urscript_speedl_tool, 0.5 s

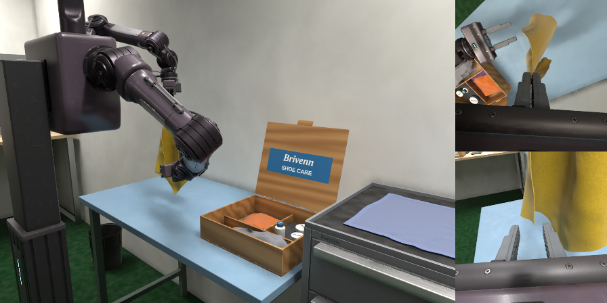R -239 337 1230, -52 24 82, 84 0 54, 33. L -228 118 1326, 7 99 -11, -14 12 98, 2. Base. Camera 523, 0 21 98, 100 0 0

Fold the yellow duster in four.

speedl(in_tool([0.002, -0.002, 0.085, 0.00, 0.00, 0.00]), a=5) # right
rq_move(184) # right
speedl(in_tool([0.000, 0.001, 0.000, 0.00, 0.00, 0.00]), a=5) # left
rq_move(255) # left
set_base([0.000, 0.000, 0.000])
